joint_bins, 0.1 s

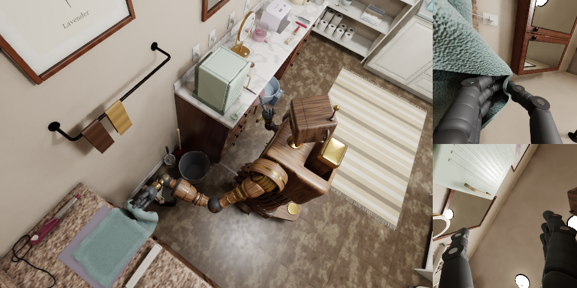R joints -40 16 136 13 58 -47, 314 -254 932, 43 9 90, -75 59 31, 126, tips 0 -75 145, 23 74 147, 0 74 147, -23 74 147. L joints 24 37 76 -77 -77 -99, 549 735 909, 0 91 41, 0 -41 91, 3, tips 0 10 144, 23 -8 147, 0 -11 147, -23 -8 147. Torso joints 495. Camera 197 712 2105, 16 -40 -90, -82 -56 10

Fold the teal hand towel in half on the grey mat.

128 128 128 128 128 128 255 128 128 128 128 128 128 128 128 128 128 128 128 137 130 125 140 124 119 0 128 128 128 128 128 128 128 128 128 128 128 128 128
